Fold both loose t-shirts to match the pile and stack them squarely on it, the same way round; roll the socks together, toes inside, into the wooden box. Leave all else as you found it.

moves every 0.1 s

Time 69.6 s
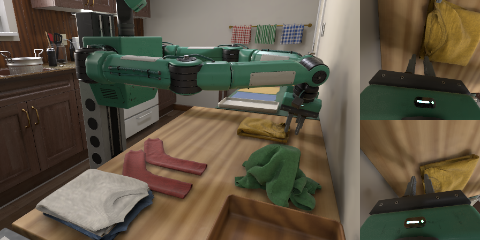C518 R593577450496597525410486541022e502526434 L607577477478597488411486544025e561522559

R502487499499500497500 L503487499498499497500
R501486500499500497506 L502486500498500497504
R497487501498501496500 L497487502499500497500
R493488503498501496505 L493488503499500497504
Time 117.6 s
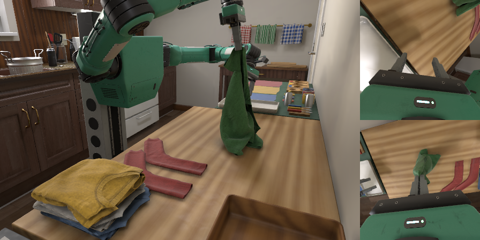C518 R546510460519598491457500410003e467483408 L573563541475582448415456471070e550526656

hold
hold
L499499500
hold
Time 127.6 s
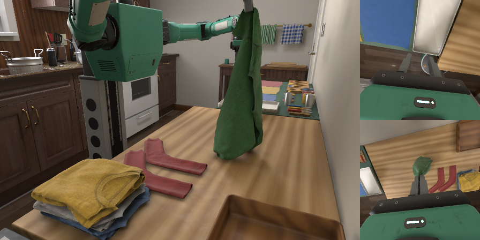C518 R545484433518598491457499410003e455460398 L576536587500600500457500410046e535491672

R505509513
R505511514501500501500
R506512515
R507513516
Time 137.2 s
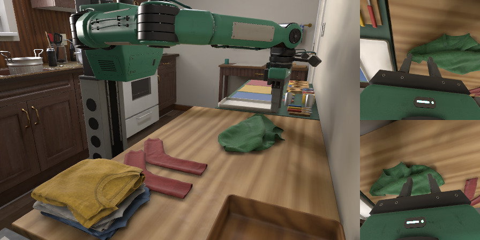C518 R573554439500600500447500415042e484492411 L596555502499600500447500415043e570496592

R498500501500511501500 L496502499500512499500
R498500501500512501500 L496504500500512500497
R498500501500513501500 L496505499500513500497
R498501501499513501500 L496505499500514500500
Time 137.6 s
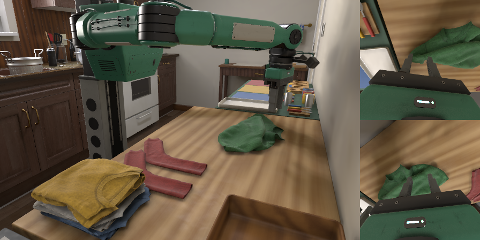C518 R573555440498600500432499427042e484492411 L594557501500600500431500427040e570497592

R498501502499514501500 L496505499500515500500
R498501501500515501497 L497505499500516500500
R498502501500515501500 L497506499500516500500e500501495
R499503501500516501500e503500504 L496507499500516500497
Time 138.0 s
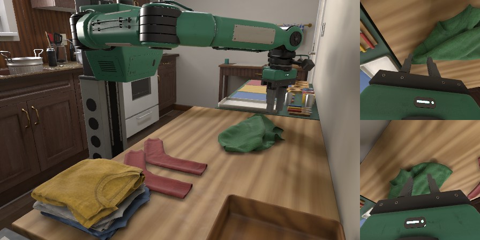C518 R573556440497600500419497442039e485493412 L593560501500600500417500444040e570498591

R499503501500516501500 L496507499500517500500
R498502502499517500500 L497507500500517500500
R497504502499517501500 L497508500500517500500
R498503501500517501497 L497508500499517500500
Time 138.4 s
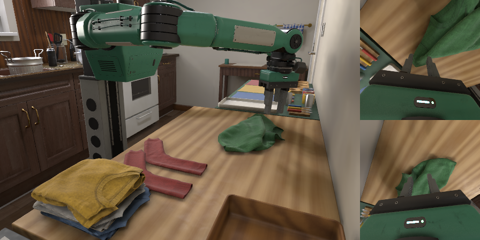C518 R572558440495600500405495468039e486492412 L592564500500600500404500471037e570500591

R498504501500518501500 L497509500499517500500
R498504501499518501500 L498508500500516500497
R499504502499518501500 L498507500500512500500
R499505502500518501500 L498508500500509500500
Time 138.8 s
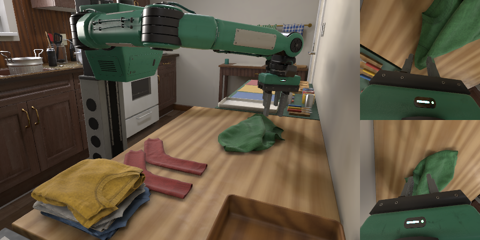C518 R572560441493600501400493496036e486494413 L592568500500600500400500492037e569502591

R498505501500518501500 L499509501500506500500
R498505501500518501496 L499509500500504500500
R498505501500518501500 L498508500500504500500
R498505501499518501500 L498508500500504500500
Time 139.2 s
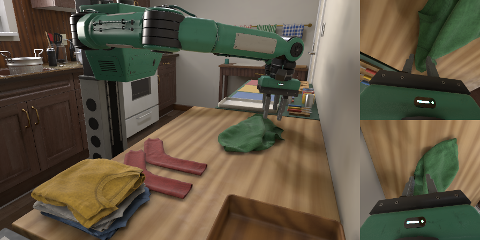C518 R572563441492600503403492524032e486495413 L592573500499600500400499499034e569504591

R499505501499517501500 L499507500500503499500
R499506502500517501500 L499507501500503499500
R499505501500517501500 L499506501500502500500
R499505500499516501497 L499505500500502500500
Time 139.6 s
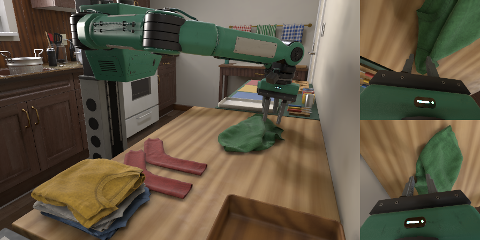C518 R572566442491600504411490545032e487497414 L592576500500600500400500503034e569506590

R499505501499513501500
R498505501500508501500
R498506501500506501500
R499507501500505501500
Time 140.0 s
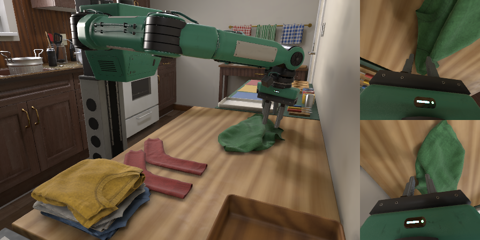C518 R572568442490599505420489559029e487498414 L592577500500600500400500504034e569507590

R499506501500504501500
R499506500500504501500
R499506500500504501500
R499506501500503500500
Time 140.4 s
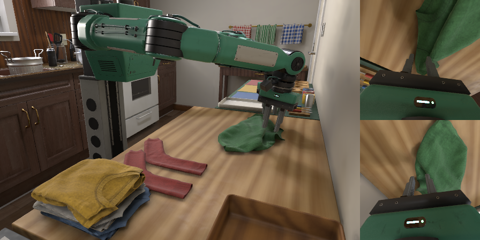C518 R572572442488599506424488564029e488500415 L592576500500600500400500504034e569507590

R499506501500503500500
R498506501500503501500
R498505501500503501500
R499503500
